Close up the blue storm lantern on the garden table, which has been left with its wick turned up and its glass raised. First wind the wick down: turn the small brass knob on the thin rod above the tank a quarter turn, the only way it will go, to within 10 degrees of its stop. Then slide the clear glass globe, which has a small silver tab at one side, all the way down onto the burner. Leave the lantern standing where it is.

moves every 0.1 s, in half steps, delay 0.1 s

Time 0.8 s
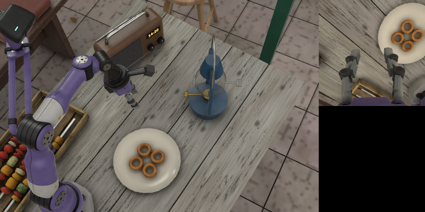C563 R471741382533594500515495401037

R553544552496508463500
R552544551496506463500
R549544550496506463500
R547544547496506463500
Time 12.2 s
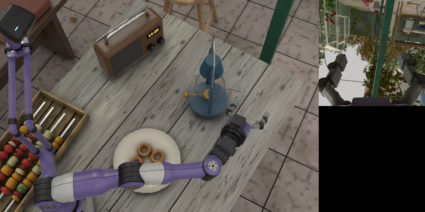C563 R555746371555526579417517553082

hold
hold
hold
hold
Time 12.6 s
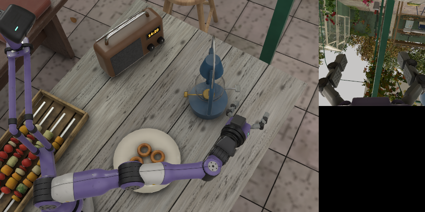C563 R555746371555526579417517553082

hold
hold
hold
hold
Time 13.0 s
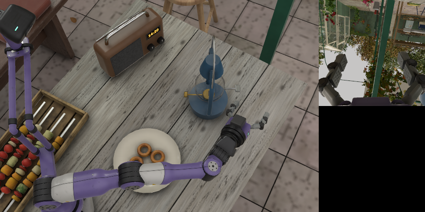C563 R555746371555526579417517553082

done
